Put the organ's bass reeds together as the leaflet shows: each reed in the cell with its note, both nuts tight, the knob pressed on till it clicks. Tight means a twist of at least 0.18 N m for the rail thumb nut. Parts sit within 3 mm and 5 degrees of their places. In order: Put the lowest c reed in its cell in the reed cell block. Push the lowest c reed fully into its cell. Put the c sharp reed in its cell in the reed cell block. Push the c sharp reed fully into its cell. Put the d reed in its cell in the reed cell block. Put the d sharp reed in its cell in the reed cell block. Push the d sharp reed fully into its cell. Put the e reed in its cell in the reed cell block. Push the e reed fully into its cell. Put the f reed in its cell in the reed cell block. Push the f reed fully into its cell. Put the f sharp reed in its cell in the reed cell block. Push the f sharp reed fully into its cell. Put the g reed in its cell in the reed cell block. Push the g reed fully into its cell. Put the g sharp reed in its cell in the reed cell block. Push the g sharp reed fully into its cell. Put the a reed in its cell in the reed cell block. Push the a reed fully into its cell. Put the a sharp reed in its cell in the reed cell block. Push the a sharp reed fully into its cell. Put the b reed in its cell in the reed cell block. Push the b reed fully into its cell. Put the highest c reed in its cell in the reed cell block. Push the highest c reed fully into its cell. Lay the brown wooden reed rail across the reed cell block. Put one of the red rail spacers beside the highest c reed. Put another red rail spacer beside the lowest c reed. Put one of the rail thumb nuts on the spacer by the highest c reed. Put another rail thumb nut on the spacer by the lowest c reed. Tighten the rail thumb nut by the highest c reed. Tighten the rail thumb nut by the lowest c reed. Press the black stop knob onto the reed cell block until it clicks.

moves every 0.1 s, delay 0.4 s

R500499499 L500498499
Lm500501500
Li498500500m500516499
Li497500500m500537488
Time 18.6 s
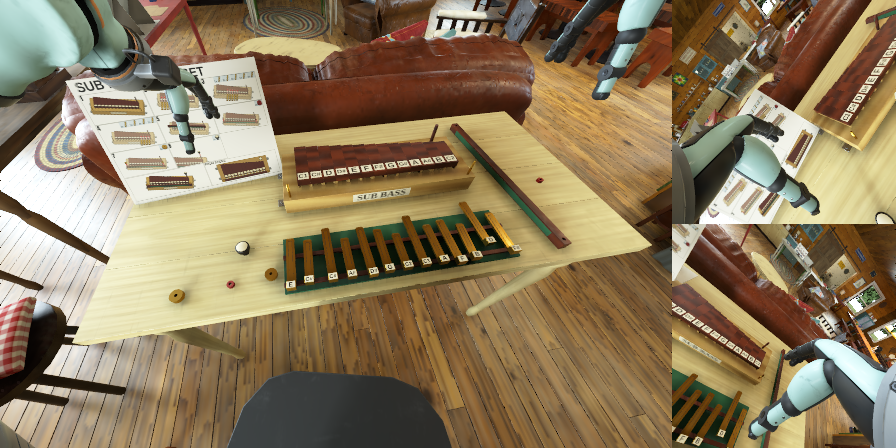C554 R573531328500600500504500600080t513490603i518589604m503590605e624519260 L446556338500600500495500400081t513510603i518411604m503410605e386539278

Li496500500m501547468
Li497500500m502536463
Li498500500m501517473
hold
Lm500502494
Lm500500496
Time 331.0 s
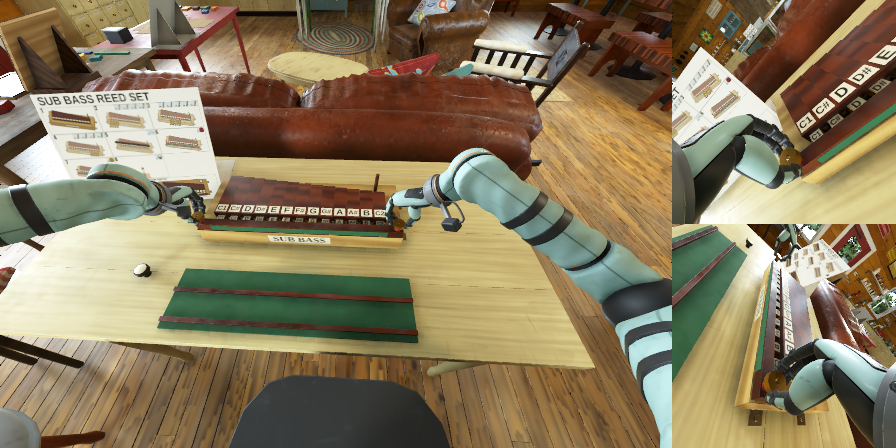C552 R539611336500600499417501556017t511521604i520553605m505549604e610583276 L417611340500600499502499400018t514476604i520445605m504445605e374544260

R497498499501534500500t513524492i498488496 L501498501t502467484i497515495m502515493
R497497498501520500500t516523492
R496497498t511519494i498492497m499495497 Lt501469485i497513495m501513493
Rt511515496i498494498m499496498 Lt501470487i498512496m499513494
R496497499500501500500t511512497i499495498m499497498 Lt501471487i498511496m499512494
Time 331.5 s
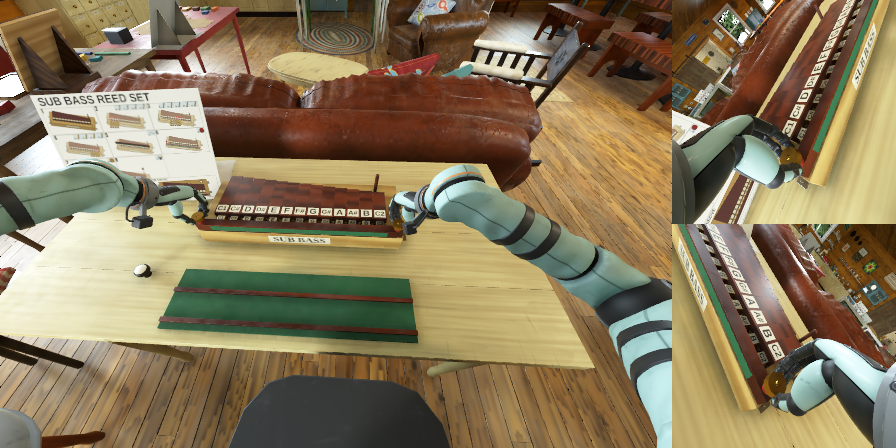C552 R539612337500600498471502596012t503524603i520550604m506547603e608584277 L416611340500600500451500413018t514476604i521445605m503446604e373542258

Rt511510498i499496498m500498499 Lt501470487
Rt512509499i499496499
Rt512509499i499497499m500499500 Lt501468486i498513496m500513494
Rt511504500i500501500m500503500 Lt502467484m499514493
Rt510497502i500508501m500510502 Li498514495
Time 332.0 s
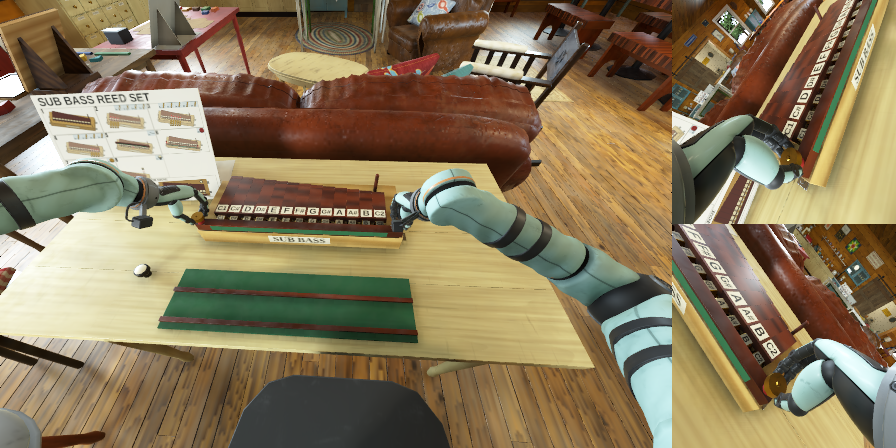C552 R539611337500600499481501598012t502525602i520550605m505548603e606584278 L416611340500600500451500413019t514477604i520445605m505446604e373542258

Rt509492502i500512501m500514502
Rt510491502i500511501
Rt512493501m500507500
Rt509497500 Lt502466483m501515493
Rt507498500
R501499499500497500500t501501500 Lt502465482i497516494m501516492
R501499499500483500500t497502500
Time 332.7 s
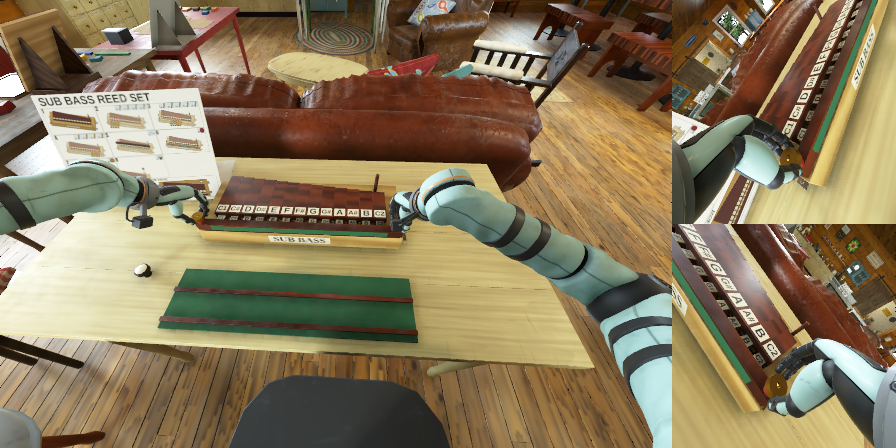C552 R538611337500600499482501598032t508516604i520561606m505561606e606584279 L417611340500600500451500413018t514476604i520445605m503446604e374542259

R501499499500469500500 Lt501466483
R501499499500464501500 Li498515495m499516493
R501499499500463501500
R501498499500463501500e502499499
R501498499500467501500
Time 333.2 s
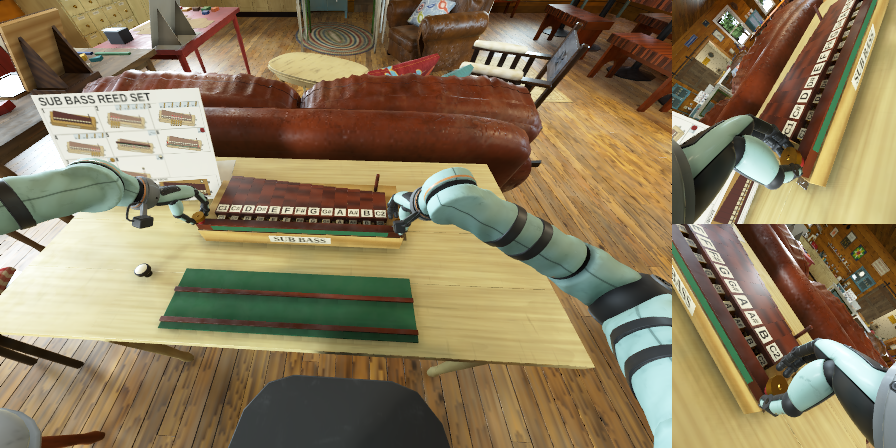C552 R538611336501600499471501596037t515514605i520564606m505564605e608584278 L417611340501600500451500413019t514476604i520445605m505445604e374542259

R500498500500480501500
Lt501467484i498514495m500515492
hold
Rt500503500i500496500m500497500
R501499499t500509500i500490500m500491500
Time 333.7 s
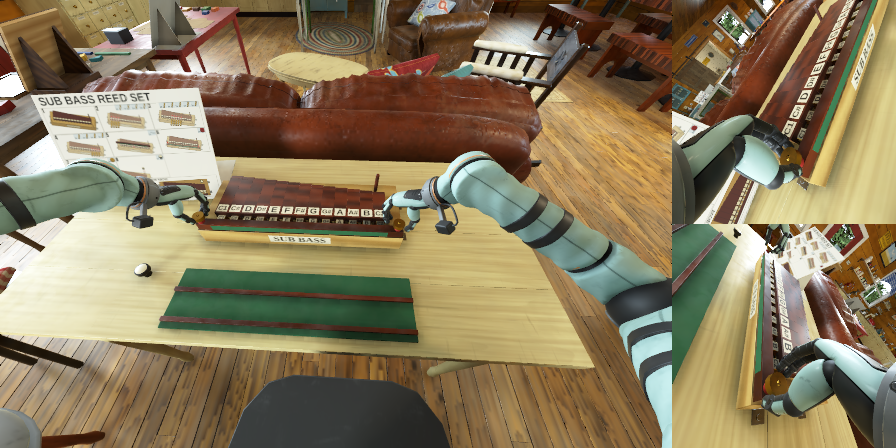C552 R538611336501600499417501556036t513515604i520564606m505564605e611582277 L417611340500600500451500413019t513476604i520445605m505445605e374542259

Rt500502500i500498500m500498500
Rt500511498i500496499m500496499
Rt502523493i499492497m500493497
Rt504535485i498484494m500486494 Lt501466483
Rt504534485
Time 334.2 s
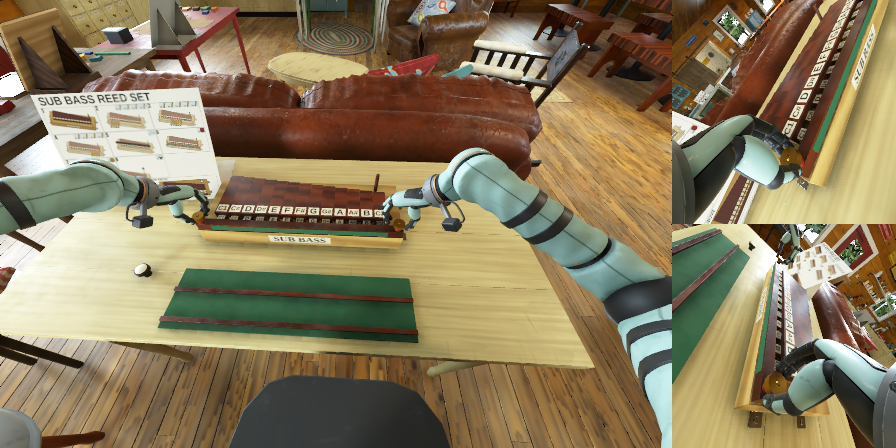C552 R538611336501600499414501551030t513517605i520560606m505561605e611582277 L417611340500600500451500413019t513476604i520445605m505445604e374542259

Rt505535483i498483494m499488495
Rm499489496
hold
Ri498483494
hold
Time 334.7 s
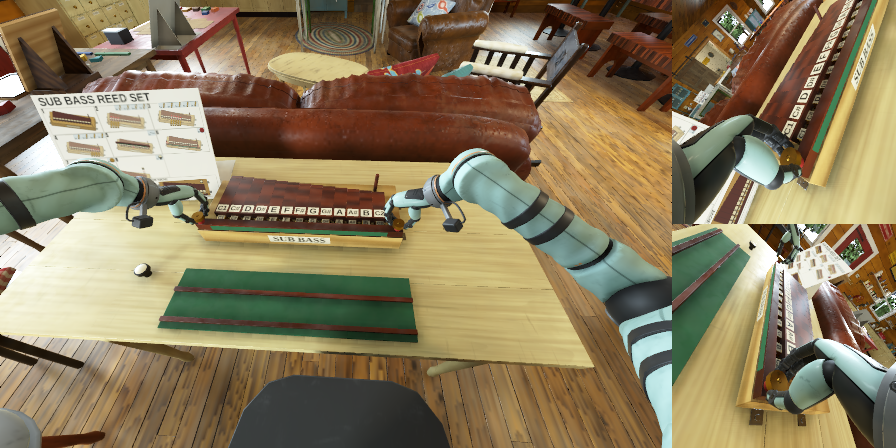C552 R539611336501600499414501551018t512523604i519555604m505552602e610582277 L416611340500600500451500413019t513476604i520445605m505445604e373542259

hold
R498499500500516500500 L500498501500516500500
R498499500500532500500 L500498501500532500500
R498499500500536500500t507533484i497484494m500491496 L500499501500536500500
R498499501500537500500t509532486i497486495e493505504 L501499501500537500500
R498498501501538500500t512530487i497487495m500491496 L501498501500538500500t503465483i498515495m499517492
R499498501501535500500t515529488i498488495 L501498501500535499500
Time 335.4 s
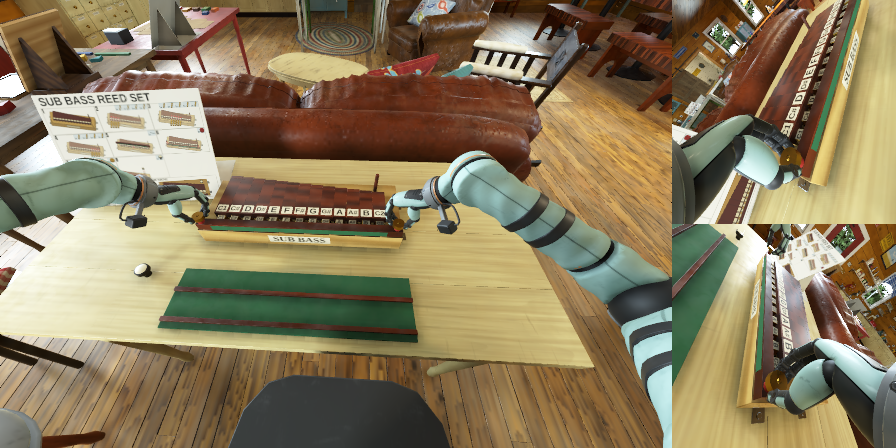C552 R539611336501600499424501565017t510523604i520554605m504552603e611582277 L416611341500600500437500422019t512476604i520445605m506445604e373543260

R498498501501522500500t516527490i498488496m500495498 L502498500500521499500
Rt517525490i498490496m500497499 L502498500500508500500
R496497499t511524492i498491498m500496499
Ri498489497m500494498 Lt501466484i497513496m499515493
Rt511523493i499490497m500495498 Lt500474490i498510497m499511495
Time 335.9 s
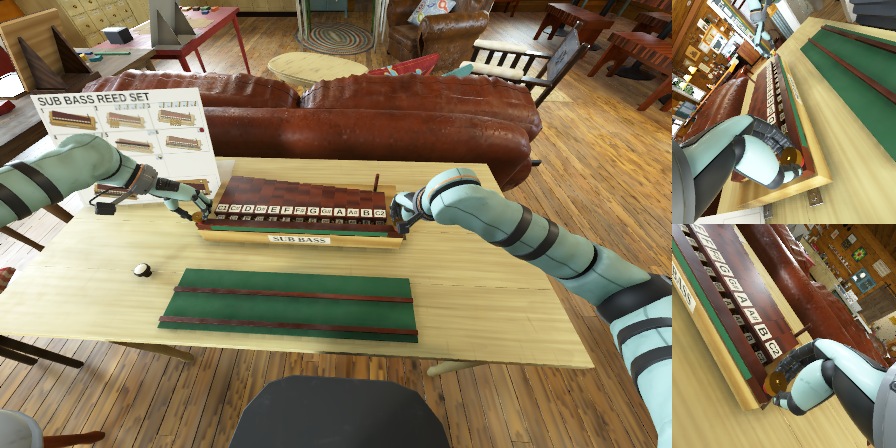C552 R539611336500600499478501598012t503525603i520552604m505549602e608583278 L416611340501600500403501476019t514476604i521445605m506445604e377552267

Rt512515496i499495498m500499500 Lt500491498i499504499m500504499
Rt510501501i500505500m501508502 Lt500501500i501500500m501500500
Rt509491502i500511501m501514503 Lt500501500i500499500m501499500
Rt509489502i500512501m501515502 Lt500500499i500498500m500498500
Rt512490501m500509501 Lt500500499i500497500m500497500
Rt511494500 Lt499504499i500494500m500494500
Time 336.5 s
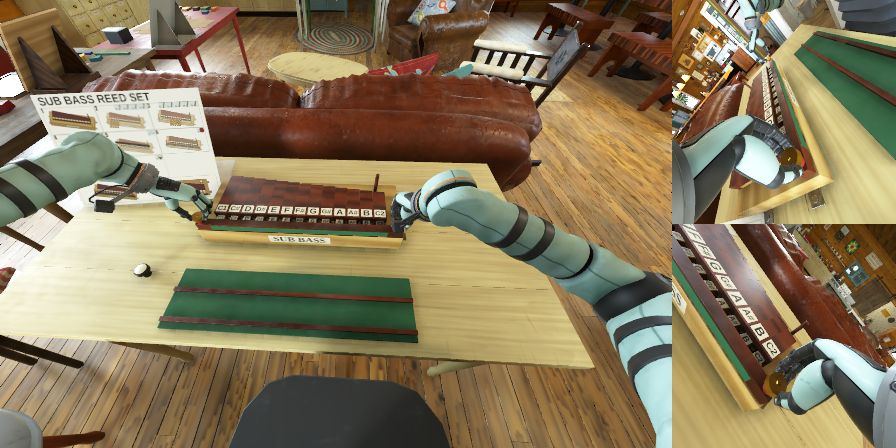C552 R539611336501600500482500598012t502526603i520552605m505549603e607583279 L417611341500600500402500480020t514478605i520445605m505445604e378553269

Rt508497500i500501500 Lt498507500i500493500m500493500
Rt502500500 Lt498505500
Rt497502500 Li500498500m500497501
R501499499500498500500 L500498499500497500500t499500500
R500499498499485500500t497502500 L500499499500481500500
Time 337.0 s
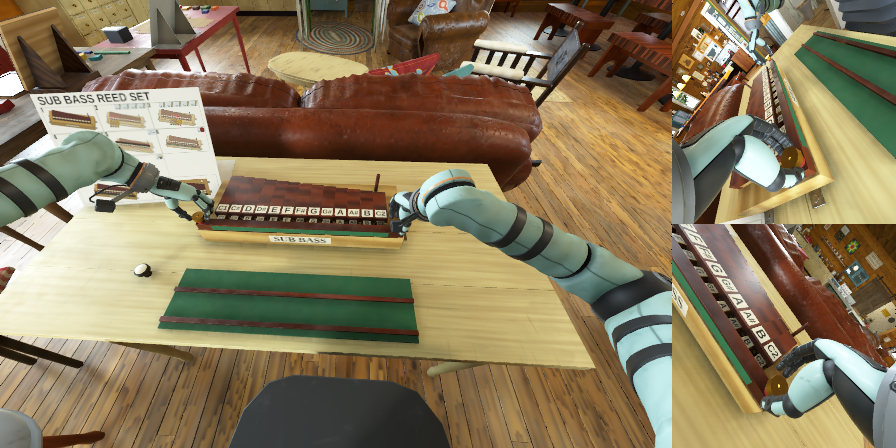C552 R538611336501600499482501598038t515513604i520564605m505564605e608583279 L417611340501600500402501480029t514482604i521440605m506441605e378553269

R500498498499470500500 L500499498500464500500
R502498498500464501500 L500498497500457501500
R502498498500463501500 L500497498500456501500
R502499499500464501500e501500499 L501498499501457500500
R501499500500467501500 L501498499501458499500
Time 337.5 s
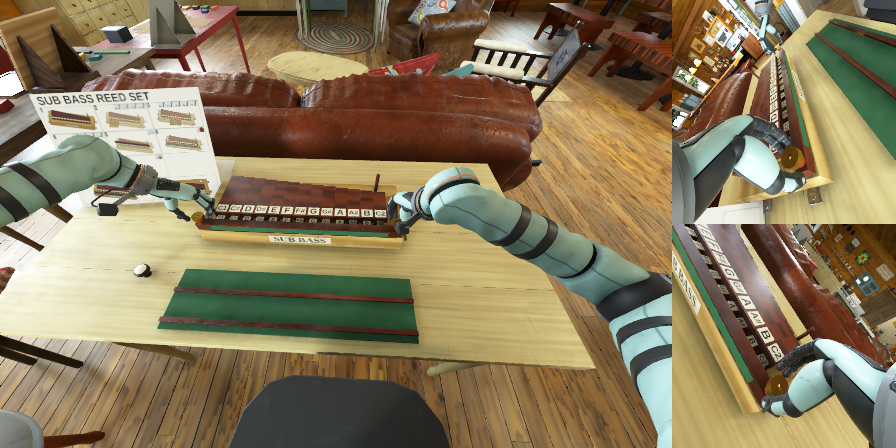C552 R538611336501600498466502594037t513514604i520564605m505564605e609583278 L417611340500600499408500460036t513486604i521437605m506436605e377552266

R500499500500479501500 L502498498501457499500
R500498500500492501500 L501498498501456500500
L500497499501456501500
L501497499501458501500
L501497500501472501500
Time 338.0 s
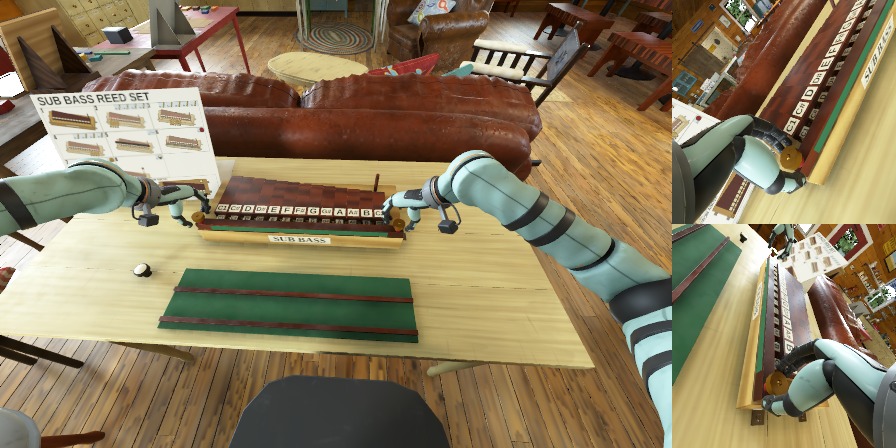C552 R538611336501600499416501554036t513515604i520564605m505564605e611581276 L417611340500600499467499406036t512485604i521437605m506436605e374542258

hold
hold
Rt500502500i500497500m500498500 L500499498t500498501i499502500m500503500
R501498498t500508500i500492500m500492500 Lt500492501i499508500m500508500
Rt500507500m500493500 Lt500491500i500509500m500509500
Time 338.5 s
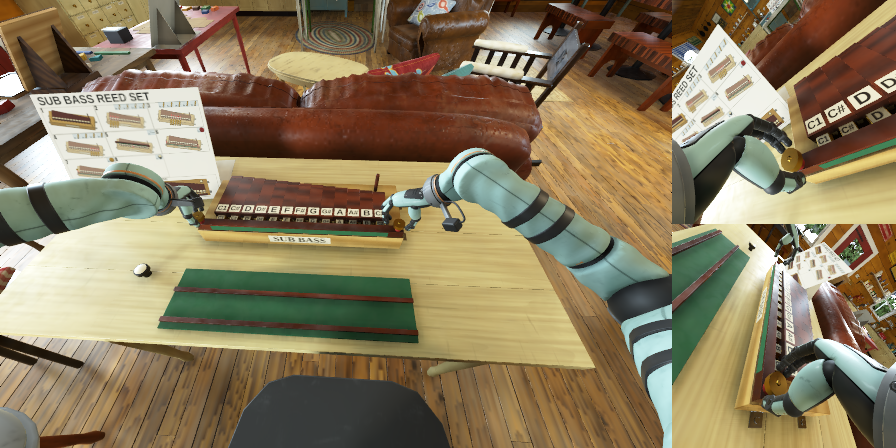C552 R538611336500600499414501551036t513515604i520564605m505564605e611581277 L417610340501600500532500405036t512485604i521437605m506436605e375545263

Rt500509498i500495499m500495498 Lt501490498i500505499m499505498
Rt502520493i499492497m500493496 Lt502478493i499510497m499510496
Rt503532486i499487495m499488494 Lt504467485i498516494m499515492
Rt504534485i498486495m499488495 Lt504465484i497517494m499517493
Rt504534484i498484494m500488496 Lt504466484i497517494
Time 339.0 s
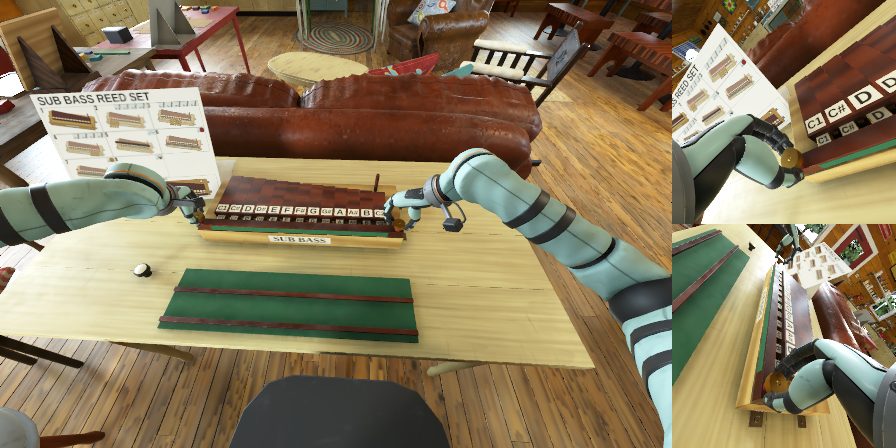C552 R539611336500600499414501551025t513519605i520557606m505557605e611581277 L417611340500600500532500405023t512480605i520443605m506444606e376546264

Rt505534484i498483494 Li497517494m499517493
Lt505466483m500517492
hold
Rt505535483m499489495
hold
R498498499500502500500 L499498499500501500500
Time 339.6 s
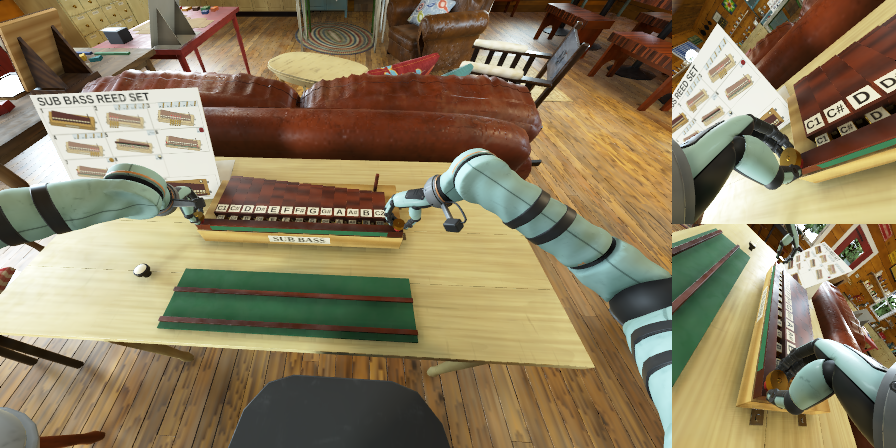C552 R539611336500600499414501551017t512523604i520555604m506552603e611581276 L417611340500600500532500405018t512477604i519445605m503446605e375546264

R498498499500514500500 L499498500500514500500t503467484m501515493
R498498499500528500500 L500498500500529500500
R498498500501535500500 L500498500500535500500
R498499500501537499500e493504504 L500499499500537499500t501468485i498516494m499514494
R498498501500538500500t513533485i497487496 L500499499500537499500
R499498501500536500500t516531486i497489496 L501498500501535500500t498469486
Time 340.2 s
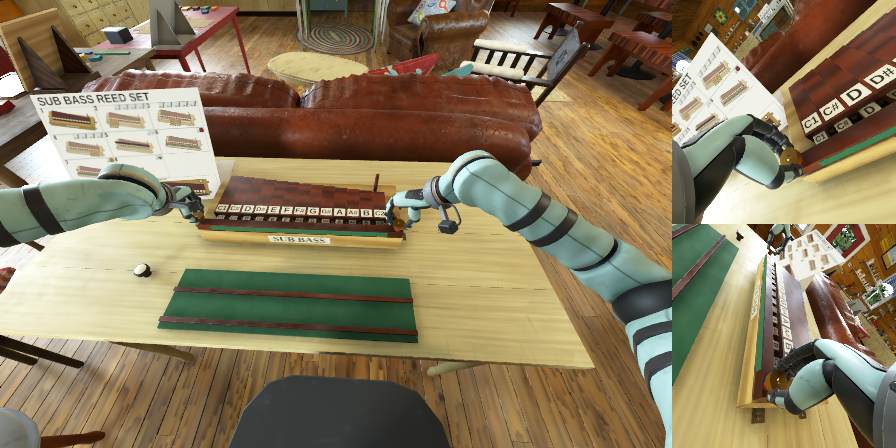C552 R539611336501600499423501564017t510523604i521554604m506552603e612581276 L417611340500600500518500402018t514477604i519445605m505446604e375545263

R500498501501524500500t519530488i497492497m498489495 L501498501501523500500t497468485i499518493
Rt520527489i497493497m498490496
Rt521525490i498494497m499491496 L501498500500502500500t494468485
Rt521524491m500493497
Ri498491497m500495498 Lt493469485i498516494
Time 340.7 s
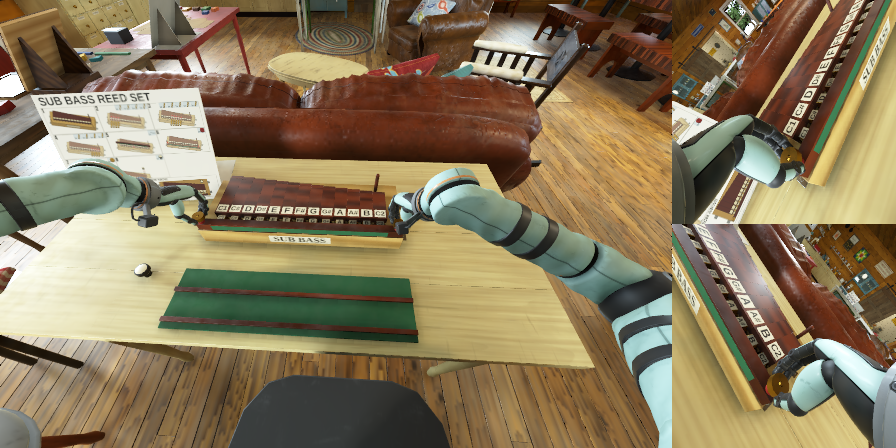C552 R538611336500600499477501597015t502524603i521550604m506553603e609582279 L417611341500600500454500411017t519476604i518445605m504447604e374542259

Rt513521493i498492497 Lt492469486m501511495
Rt505508498i499497499m500499500 Li498515495
Rt499500500i501500500m500501500 Lt492469486
Rt500499500i501501500m500502500 Lt492470486i498514495
Rt501499500i500502500m500503500 Lt491470486m500510495
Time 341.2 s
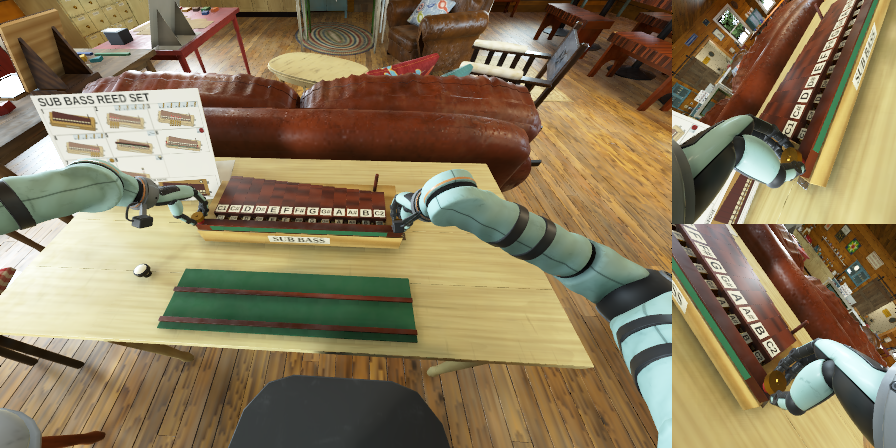C552 R539611336501600499481501598015t507524603i520553604m504549602e608582279 L416611341500600500451500413017t518476604i520446605m504448604e373542259

Rt502499500i500503500m500503500 Lt490471487i498513495
Rt504496500i500506501m500506501 Lt490472488m500510496
Rt508493501i500508501m501512502 Li498513496
Rt511494501m501510502 Lt491472487
hold
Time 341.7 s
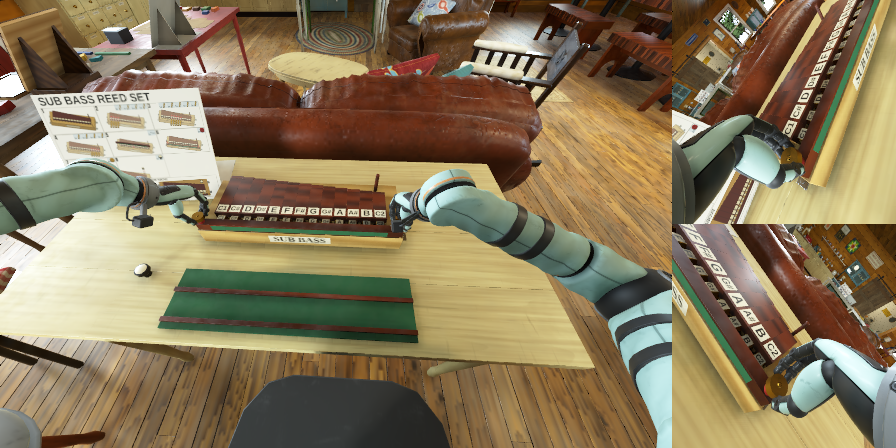C552 R539611336500600499481501598020t503520603i520555604m504552602e608582279 L417611340501600500451500413018t517477604i520446605m505447604e374542259

R500499500500499500500t503500500
R500499499500486500500i500501500
R501499499500471500500t499502500
R501499499500465500500 Lt490471487i498513495
R501498499500463501500e507498495
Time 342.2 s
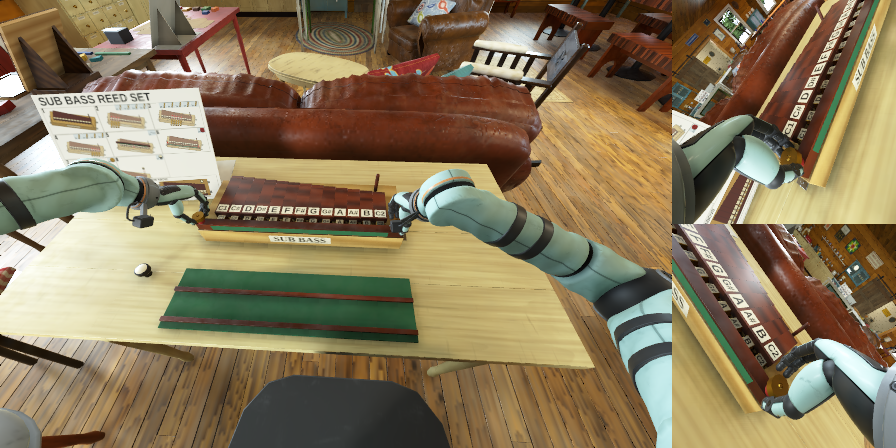C552 R538611336500600499481501598037t513513604i520563605m505563604e608582280 L417611340501600500452501413018t515477604i520445605m505446605e374542259

R501498499499463501500
R501499499500465501500
R500498500500478501500
R500498500500492501500
hold
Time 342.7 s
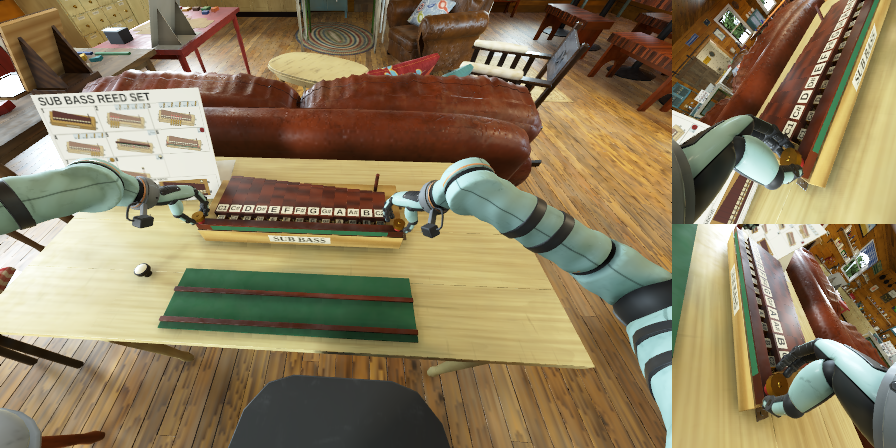C552 R538611336501600499431501572036t512515604i520563605m505563604e612580277 L417611340501600500452501412018t514477604i520446605m505446605e374542259

Rt500502500i500498500m500499500
Rt500507500i500493500m500493500
Rt500511500i500489500m500489500
Rt500502500i500499500m500500501
Rt501512497i499497499m500498499
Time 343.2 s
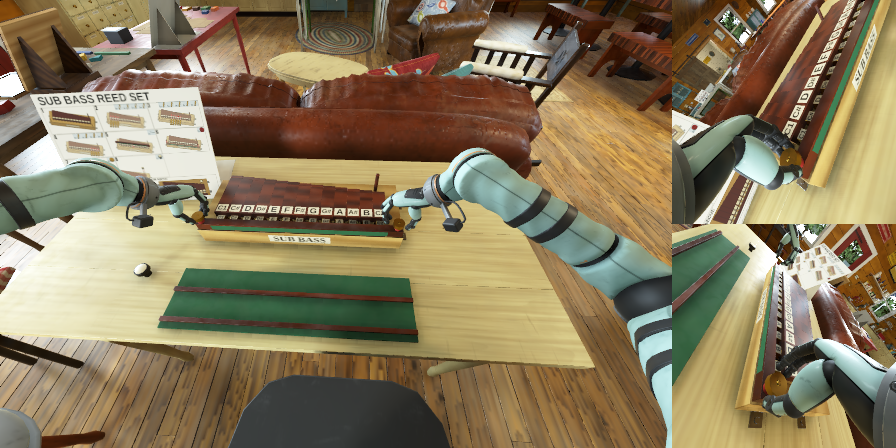C552 R538611336500600500414500551036t512515604i520563605m505563604e612579277 L417611340501600500452500412019t513477604i520446605m505446605e374542259

Rt503525491i498492497m500493496
Rt504535484i498485494m499486493
Rt504533485
Rt504535484i498482494m500489496
hold
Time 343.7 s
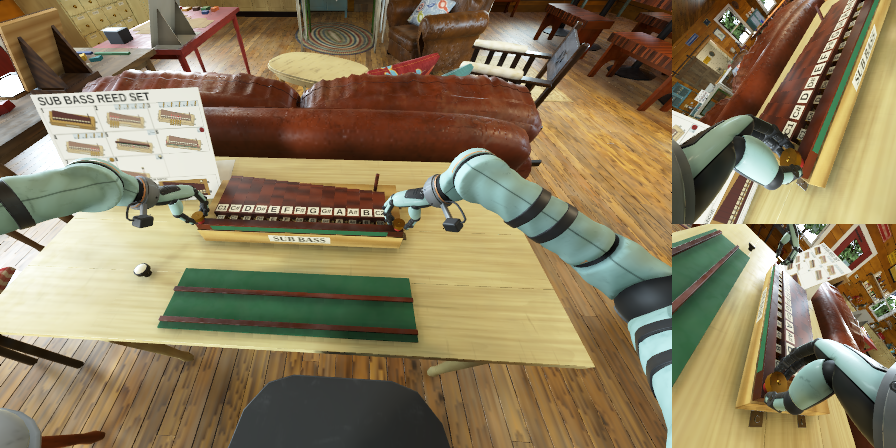C552 R538611336500600499414500551023t513521604i520556605m505557604e612579277 L417611340501600500452500412019t513477604i520446605m505446605e373542259

hold
R498499500500515499500t504535483 L499498501500517501500
R498499500500531499500e500503498 L499499501500533501500
R497499500500537500500 L499499501500538500500
R498499500500537500500 L501499500500538500500t497473488i498514495m501512494
R499499500501537500500t511534484i498487495 L502499498500538500500t507483494i497519493m500512494
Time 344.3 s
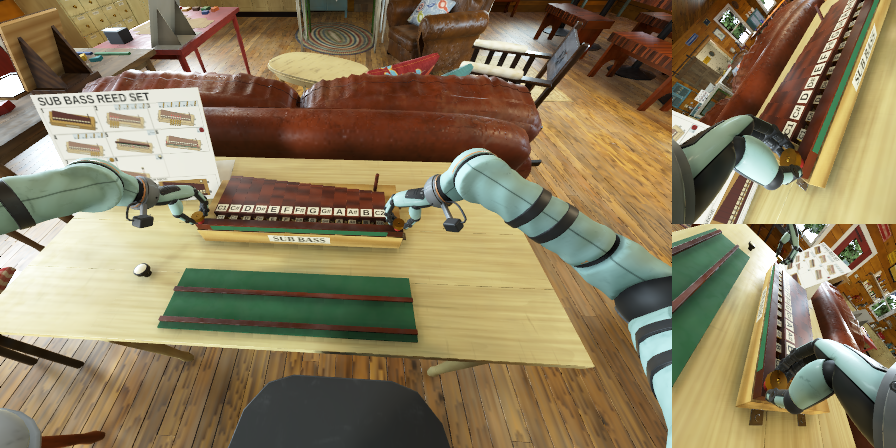C552 R539611336500600499414500551018t513523604i519555605m505552603e612579277 L417611340501600500452500412019t513477604i520446605m505446605e373542259

R499498500501535500500t514532485i498488495m499491496 L501498495500536500500t513494500i498514496m499509496
R499497500501522500500t516530487i498490496m499492497 L499498495500522501500t510519510i500500502m500495503e508506515
Rt518528488 L498498495500508501500i501499501m500495502
R497497498501502500500t518526489m500497499 L497499494m500496501
Rt517524490i498490496m500499500 Lt510518506
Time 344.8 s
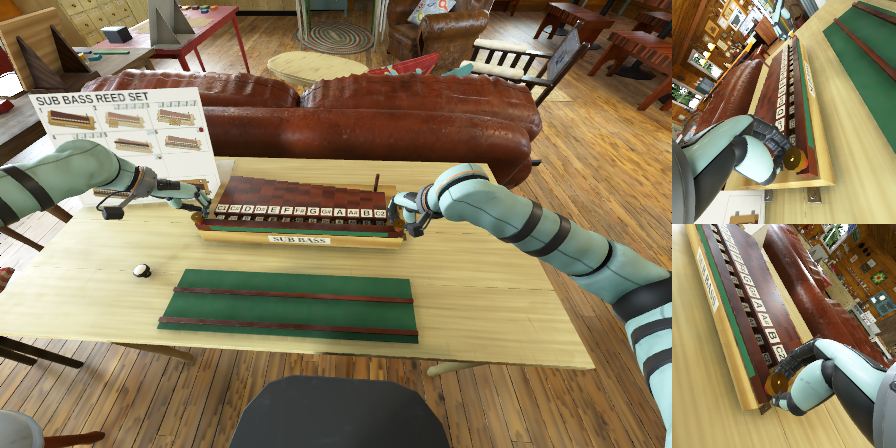C552 R538611335500600498463502593015t503524603i520552604m506552603e611580277 L417611341501600500408501461000t501454595i520448604m506452603e376551265

L494501495499500501500t512519506
Rt516524491 Lt512521506
R497498498 L497499498500500500500t514523506
Rt517524490 Lt516525506
Lt519525505
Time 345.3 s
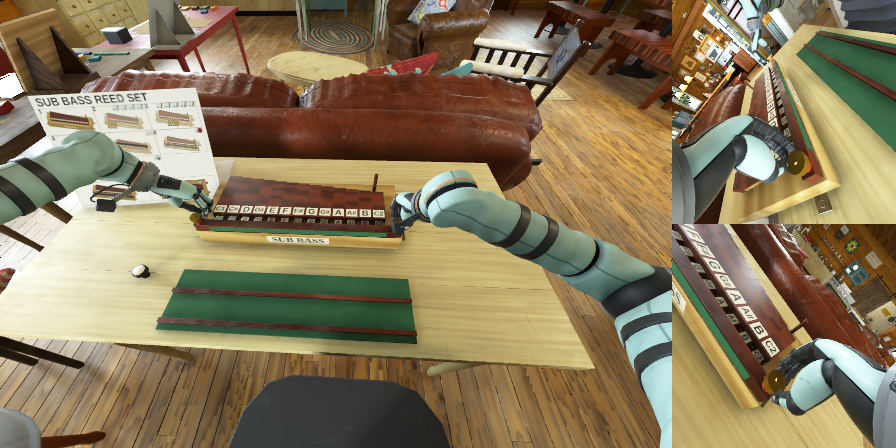C552 R539611335500600499482501598012t506526602i519553604m505548602e608580278 L417610341501600501402501480000t503461600i520448605m505448605e377552268

R495497499 Lt520526504
Lt521527504
Rt511515495i499492498 L493501493t522527503
Rt502504499i500498499m500501500 L493499493t523528503
R494497498t499500500i500501500 L492496492t524528502
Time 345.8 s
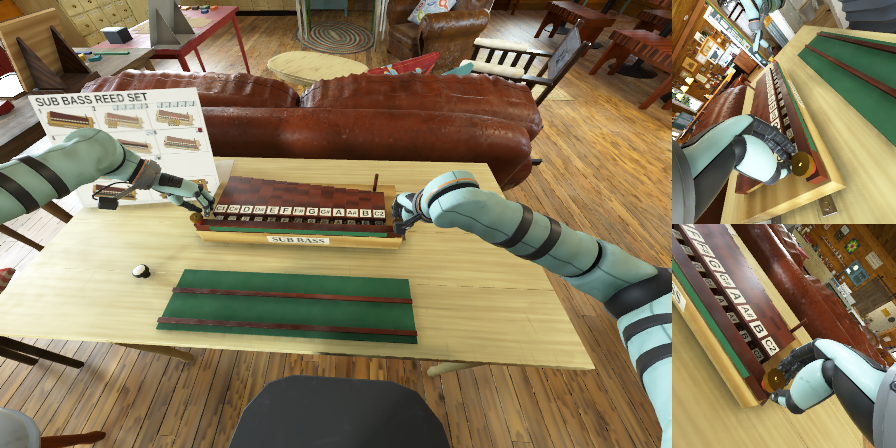C552 R539611335500600499482501598012t508527603i519554604m505548602e608580278 L418609342502600502402502480005t506466602i520448605m505448605e377552269

R494496497t500499500i500502500m500502500 L492493492t524529502
R494494495i500503500m500503500 L493492491t524532500i500496500m500496500
R494491495t504500499i500504500m500503500 L498495495500499500500t511520496i500490500m500491500
R495488497t505494500i500508500m500506500 L500496499t489501499i500485500m500486500
R496485499t507487501i500514501m501512500 L500497500t483492501m500488500
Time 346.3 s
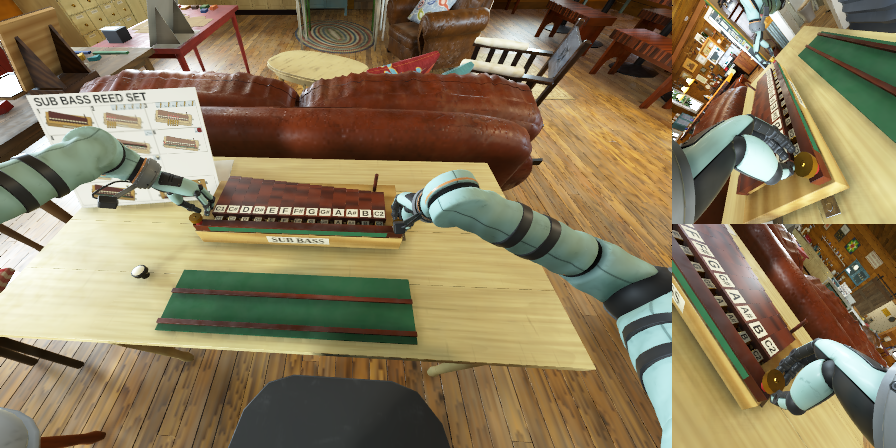C552 R539611335500600499482501598014t506524603i519553604m505548602e608580277 L419608342502600502402503480009t509470603i520448605m505448605e377552268

R498487499i501512501m501514501 Lt487489501
Rt503493501i501505500m501509501 Lt494492500
Ri500499500m500503501 Lt496496500
hold
R501498499t500501500
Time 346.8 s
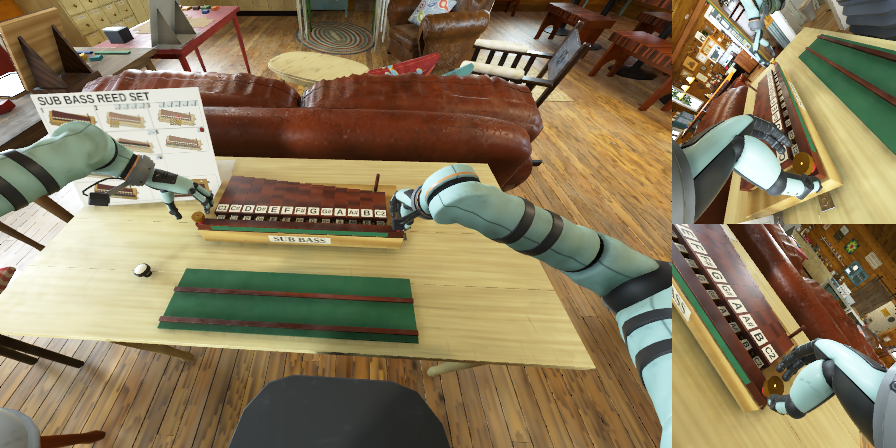C552 R538607335500600499482501598031t509517603i519564605m505559604e609578280 L418606341502600501402502480049t521497604i520435605m505435605e378551268

Ri500499500
hold
R501498499
hold
hold
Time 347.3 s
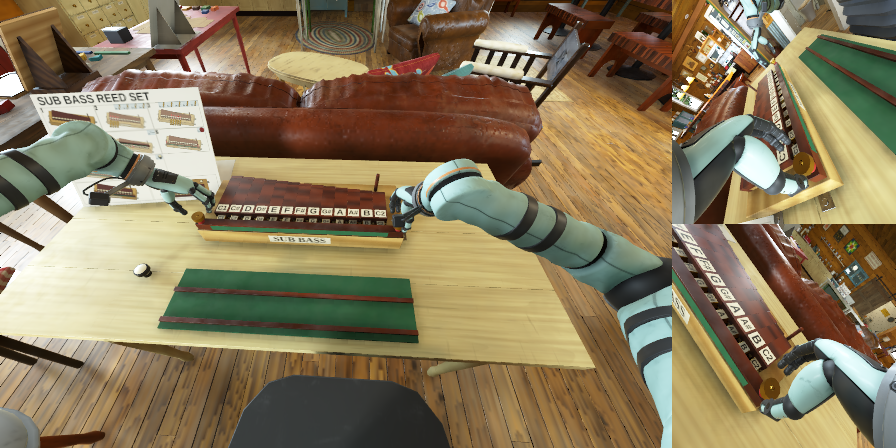C552 R538606335500600499482501598045t512510604i520568605m505568605e609577281 L418606341502600501402502480045t513489604i520432605m505432605e378551269

R502499498t500501500i500499500m500499500 L499498497499500501500t500499500i500501500m500501500
R502499498501497500500t501504500i500498500m500498500 L498497495499497502500t500496500i500502500m500502500
R501499498501484500500t501513499i500494500m500494499 L499497496499480502500t501486498i499507499m500506499
R501499498500470500500t500504500i500498500m500498500 L499498498500461501500t500496500i500502500m500502500
R501498498500465500500t500498500i501500500 L500498498500454500500t500502500i500499500
R501498498500463501500i500502500 L501497498501453500500
R502499499500464501500m500501500e501503497 L500498498501454500500m500499500
